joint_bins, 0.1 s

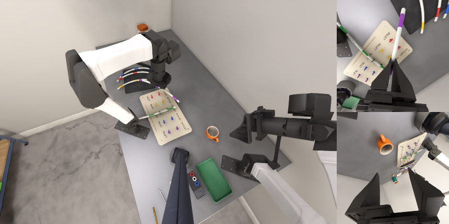R joints 16 -50 126 73 55 -18, 149 -184 178, 24 67 -71, -73 60 32, 75. L joints 30 -12 106 82 98 -73, 279 251 168, 12 9 -99, 97 -22 10, 8. Camera -98 23 628, 46 17 -87, 35 -94 0

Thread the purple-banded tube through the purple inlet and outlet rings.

128 128 128 128 128 128 255 145 120 133 129 128 128 0
